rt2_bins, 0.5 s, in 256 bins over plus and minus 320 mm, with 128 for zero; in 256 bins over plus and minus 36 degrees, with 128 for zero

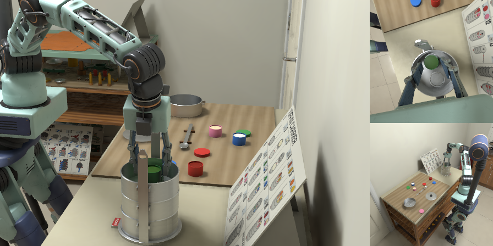R 502 -345 1007, -1 28 -96, 100 2 -1, 56. Base. Camera 748 -1457 1552, -14 92 -36, 99 16 2

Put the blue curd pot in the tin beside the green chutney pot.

0 128 135 166 122 127 128 152 128 128 128
